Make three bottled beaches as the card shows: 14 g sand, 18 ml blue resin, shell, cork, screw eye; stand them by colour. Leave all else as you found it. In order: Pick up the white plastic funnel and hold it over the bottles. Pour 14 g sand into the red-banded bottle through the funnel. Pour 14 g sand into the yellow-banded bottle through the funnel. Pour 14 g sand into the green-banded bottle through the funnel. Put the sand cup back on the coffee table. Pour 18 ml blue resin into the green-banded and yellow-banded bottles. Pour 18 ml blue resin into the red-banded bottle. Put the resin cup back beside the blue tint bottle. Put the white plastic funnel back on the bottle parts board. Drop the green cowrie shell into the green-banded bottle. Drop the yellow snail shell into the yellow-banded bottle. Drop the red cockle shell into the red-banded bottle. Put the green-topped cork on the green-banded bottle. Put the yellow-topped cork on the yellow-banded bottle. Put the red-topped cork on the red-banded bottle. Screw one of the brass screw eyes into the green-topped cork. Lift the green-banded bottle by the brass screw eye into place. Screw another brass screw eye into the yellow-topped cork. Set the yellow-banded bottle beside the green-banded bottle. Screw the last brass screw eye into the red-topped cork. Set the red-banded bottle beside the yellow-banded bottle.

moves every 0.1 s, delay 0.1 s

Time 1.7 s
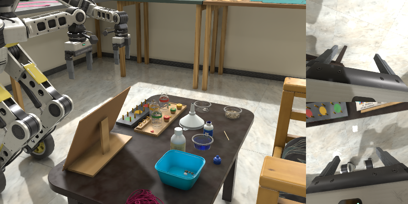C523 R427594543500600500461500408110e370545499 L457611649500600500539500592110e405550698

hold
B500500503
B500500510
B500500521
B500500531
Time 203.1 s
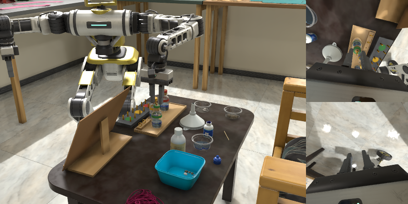C523 R344605575499600499456500590030e306565634 L500618527500600500410500544023e540557586

L500500500500444500500e499497499
L500500500500441500500
L500500500500441500500
L500500500501441500500e500497501
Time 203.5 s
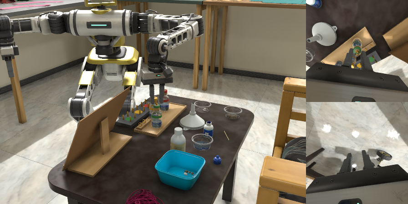C523 R344605575499600500456500590030e306565634 L500618527500600500405500467023e540556586

L500500500501441500500
L499499500500442500500
L500500501500442499500
L500501500501441500500e499498499
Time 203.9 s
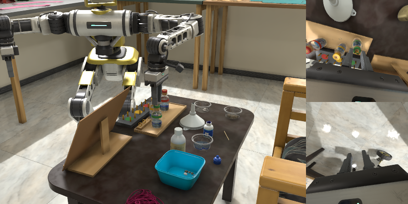C523 R344605575499600500456500590030e306565634 L500618527499600500467500406023e540556586

L500501500500441500500
L500500500500441500500e499496499
L500500500501441500500
L500499500500441500500
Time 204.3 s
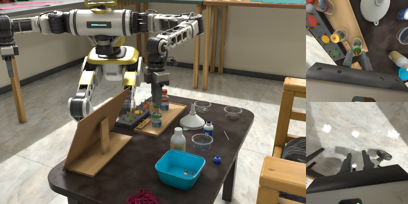C523 R344605575499600500456500590030e306565634 L500618527500600500553500415023e539555586

L500500500500442500500e500499500
L500500500500442500500
L500500500500441500500e499497499
L500500500501441500500
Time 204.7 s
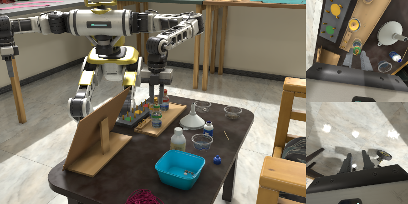C523 R344605575499600500456500590030e306565634 L500618527500600500599500488023e539554586

L500500500500441500500
L500501500500441500500e500496501
L500500500500441500500
L500499500500441500500
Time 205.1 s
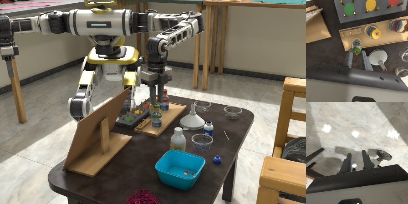C523 R344605575499600500456500590030e306565634 L500618527500600500570500571023e539553586

L500500500500442500500
L500500500501442500500e499496500
L500500500500441500500
L500500500500444500500
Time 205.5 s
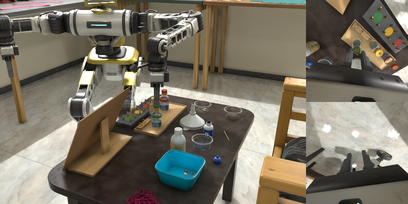C523 R344605575499600499456500590030e306565634 L500618527500600501489499599023e539552586

L500500500500464500500
L500500500500486500500
hold
hold
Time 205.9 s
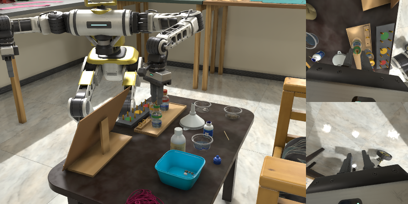C523 R344605575499600499456500590030e306565634 L500618527500600500438500578023e539552586

hold
L500500500500501500477
hold
hold
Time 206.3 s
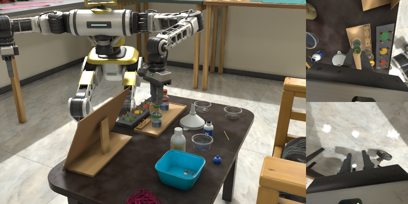C523 R344605575499600500456500590030e306565634 L500618527500600500438500579022e539552586

hold
L500500500500502500500
L500502500500522500500e499499499
L500504500500546500500
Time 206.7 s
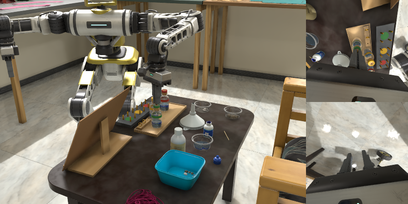C523 R344605575499600500456500590030e306565634 L500618527500600500439500579002e539552586

L500504500500557500500
L500504501500559500500e500504499
L500504501500559500500e500501500
L500504501500559500500e501502501
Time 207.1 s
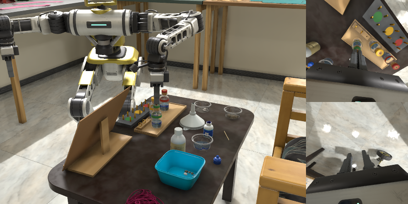C523 R344605575499600499456500590030e306565634 L500618527500600500513500599002e539553586

L500504501501559500500e500502500
L500504501501559500500
L500504501501559500500
L500504501500560500500
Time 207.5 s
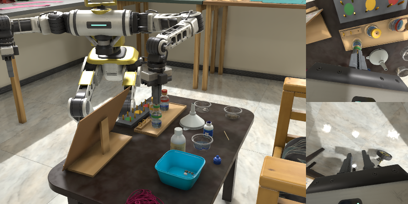C523 R344605575499600499456500590030e306565634 L500618526500600500585500552002e539553586

L501504501500560500500e500503499
L501504501501559500500
L501504501501559500500
L501504501500559500500e500500500
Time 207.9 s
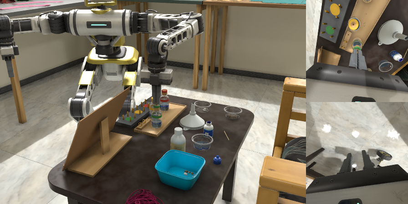C523 R344605575499600499456500590030e306565634 L499618526499600500594501465002e539555586

L501504501500559500500
L501504501500559499500
L501504501500559499500
L501504501500559500500e501502501
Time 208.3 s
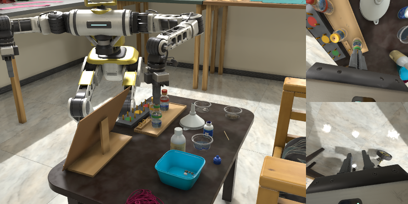C523 R344605575499600499456500590030e306565634 L499618526499600500531500405002e539555586

L501504501500559500500
L501504501500560500500
L501504501500560500500e501501501
L501504500500559500500
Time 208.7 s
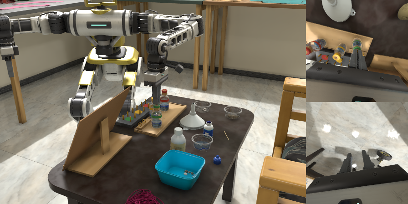C523 R344605575499600499456500590030e306565634 L499618527499600500445500417002e540556586

L501504500500559500500
L501504500500559500500e500502500
L501504500500559500500
L501504500500557500500
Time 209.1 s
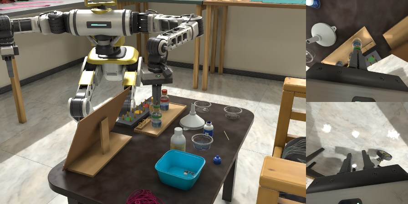C523 R344605575499600499456500590030e306565634 L500618527499600500400499491002e539557586

L500502501500537500500
L500500501
L500500500500502500500
hold
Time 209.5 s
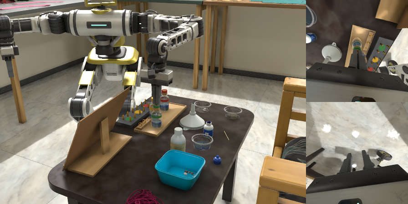C523 R344605575499600500456500590030e306565634 L500618527500600501410500545002e540557586

hold
hold
L500500500500500500521
hold
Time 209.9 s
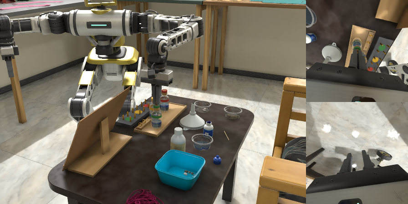C523 R344605575499600499456500590030e306565634 L500618527500600501411499545002e540557586

hold
hold
L500500500500498500500
L500500500500478500500e499496499
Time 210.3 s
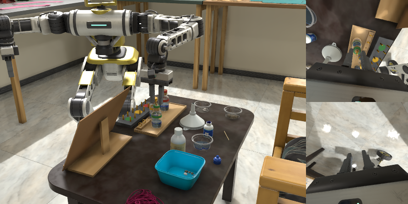C523 R344605575499600499456500590030e306565634 L500618527500600501411499545023e540557586

L500500500500454500500
L500500500500444500500
L501501500500442500500e500498500
L500500500500441499500
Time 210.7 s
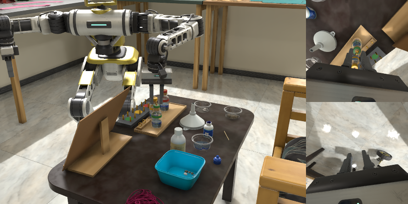C523 R344605575499600500456500590030e306565634 L500618527499600501401499490023e540557586

L500499500500441500500
L500500500500441500500e499498499
L500500500501441500500
L500499500501441500500
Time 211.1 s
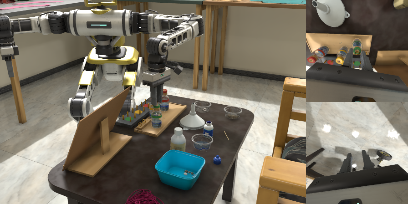C523 R344605575499600499456500590030e306565634 L500618527500600500447500416023e540556586

L500500500500441500500e499497499
L500501500500441500500
L500500500500442500500
L501500500501442500500e499499499
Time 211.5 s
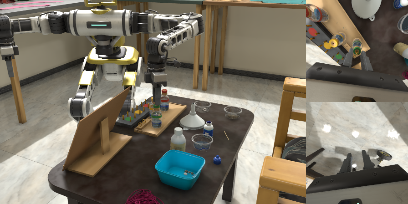C523 R344605575499600499456500590030e306565634 L500618527499600500533500406023e539555586

L500500500501441500500
L500500500500441500500e499497499
L500500500500441500500
L499500500500441500500
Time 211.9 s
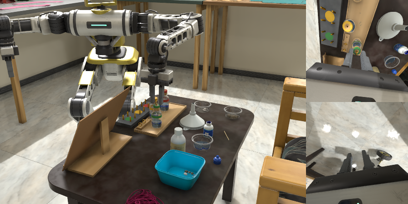C523 R344605575499600500456500590030e306565634 L500618527500600500594501467023e539554586

L500501501501441500500e499498499
L500500500501442500500
L500499500500442500500
L500500500500441500500e500495501
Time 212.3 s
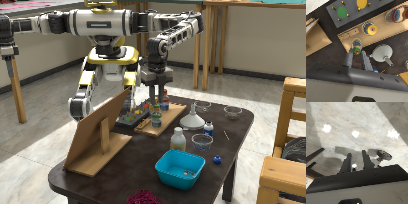C523 R344605575499600499456500590030e306565634 L500618527499600501585500553023e539554586

L500500500500441500500
L500499499500441500500
L500500500501441500500
L500500500501441500500e499496500
